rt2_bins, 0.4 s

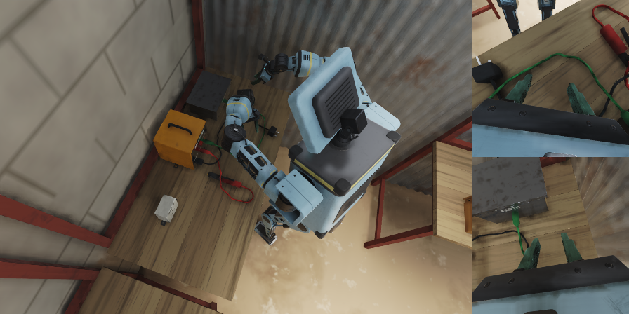R 648 -181 168, 49 28 -83, 50 -87 0, 43. L 432 40 93, -52 17 -83, 30 95 1, 70. Base. Camera -21 640 1302, 29 -33 -90, -65 -76 7

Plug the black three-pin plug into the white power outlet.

0 128 128 128 128 128 128 156 126 90 128 127 128 217 83 128 128 128
